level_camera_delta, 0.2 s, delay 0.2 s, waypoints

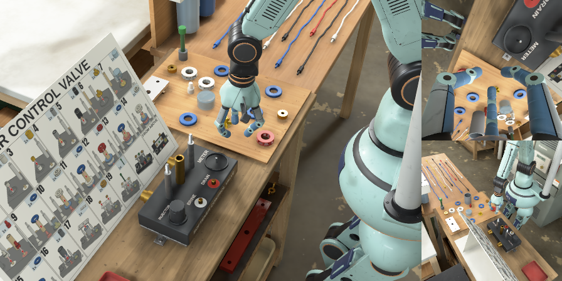R 70 961 1006, -3 100 1, -91 -3 42, 39, tips 0 -28 146, 23 13 146, -24 14 147. Base. Camera 1067, 1 71 71, 100 -1 0

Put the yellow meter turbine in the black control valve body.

R486526591499480497500t500501500i500499500m500500500 B500500500
